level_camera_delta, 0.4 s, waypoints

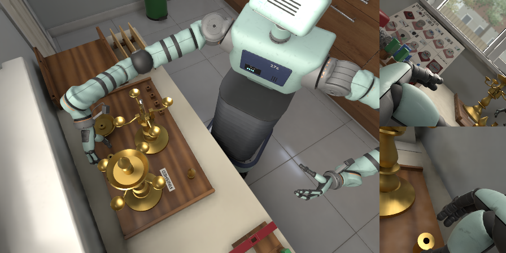R -276 729 298, 41 91 -8, -21 1 -98, 45, tips 12 11 105, 18 68 105, 4 69 105. L 395 740 215, -92 -9 37, 37 9 93, 81, tips 13 10 103, 18 -89 104, 3 -89 105. Camera 829, 2 87 49, 100 -2 0

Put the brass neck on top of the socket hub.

R502514497499500501501t500500500i500500500m500500500 L500500501
